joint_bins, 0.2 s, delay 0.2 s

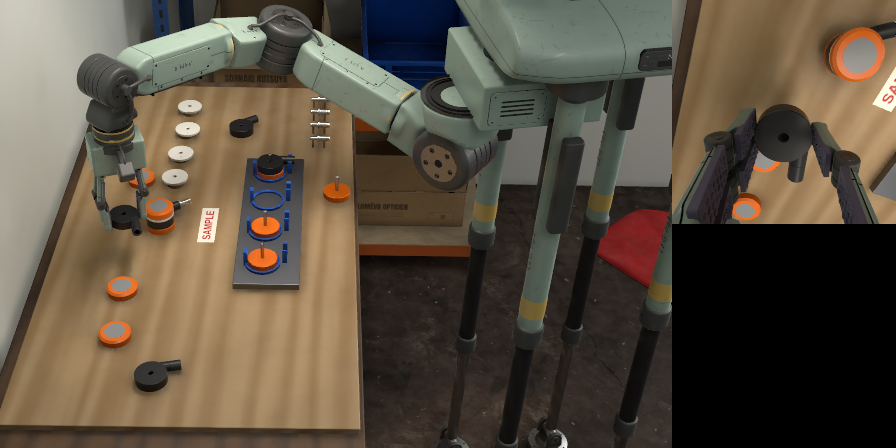R joints 47 106 -83 85 -75 98 -61, 781 -26 912, 1 0 -100, -98 -19 -1, 47. Torso joints 574. Base. Camera 718 1360 1932, -17 -77 -61, -98 19 2

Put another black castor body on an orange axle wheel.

138 125 139 159 131 130 97 92 128 128 128 128
